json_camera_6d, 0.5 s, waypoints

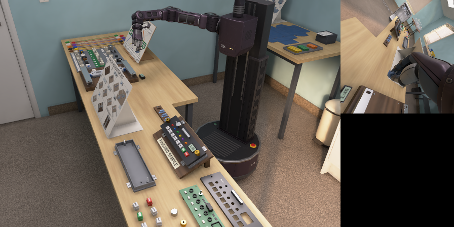R -204 -407 1902, -19 87 46, 23 49 -84, 3, tips 13 32 104, 20 47 106, 4 48 105, -8 34 48, -17 32 45. Base. Camera 1707, 0 -83 -55
{"arm": {"position": [-0.204, -0.407, 1.902], "rotation": [0.954, 0.056, 0.294, 0.230, 0.492, -0.839], "gripper": 0.003, "thumb": [0.013, 0.032, 0.104], "index": [0.020, 0.047, 0.106], "middle": [0.004, 0.048, 0.105], "ring": [-0.008, 0.034, 0.048], "little": [-0.017, 0.032, 0.045]}, "base": [0.000, 0.000, 0.000]}

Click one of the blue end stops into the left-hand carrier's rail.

{"arm": {"position": [-0.205, -0.407, 1.903], "rotation": [0.954, 0.056, 0.295, 0.231, 0.492, -0.839], "gripper": 0.000, "thumb": [0.016, 0.054, 0.094], "index": [0.017, 0.036, 0.101], "middle": [0.004, 0.038, 0.101], "ring": [-0.008, 0.035, 0.048], "little": [-0.017, 0.032, 0.046]}, "base": [-0.002, -0.101, 0.155]}
